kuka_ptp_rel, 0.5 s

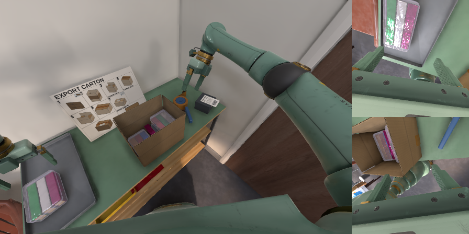R joints 90 19 -75 48 145 -121 38, 574 -135 300, -23 37 -90, 51 -74 -43, 90. L joints 104 91 -115 113 119 -104 93, 302 480 192, -19 3 -98, 60 -78 -14, 110. Torso joints 381. Base. Head -7 50. Camera 128 -9 633, 64 -8 -77, -12 -99 0

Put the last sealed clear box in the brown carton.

R: PTP_REL {A1 -0.01, A2 0.14, A3 0.00, A4 0.26, A5 0.00, A6 0.05, A7 0.08}
L: PTP_REL {A1 -5.53, A2 2.65, A3 -4.05, A4 -5.62, A5 -8.31, A6 11.22, A7 -10.91}
